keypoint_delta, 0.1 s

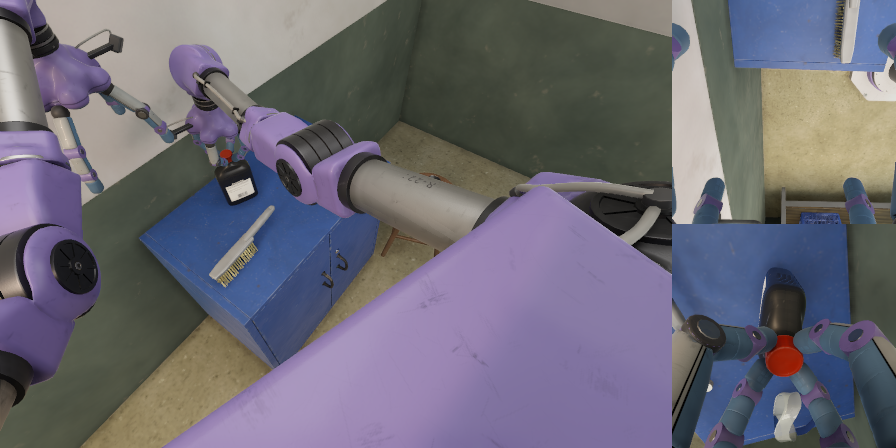R -305 644 680, -7 99 10, 8 -9 99, 27, tips 0 -22 177, 22 3 178, -5 25 178, -24 -2 178. L -441 435 494, 0 100 0, 98 0 18, 195, tips 0 110 179, 110 0 179, 0 -110 179, -110 0 179. Camera 839, 0 82 57, 100 0 0

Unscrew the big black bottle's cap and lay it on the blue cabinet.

R499502499503499516500501485t500521488i468497479m505465477r533502479 L500500500
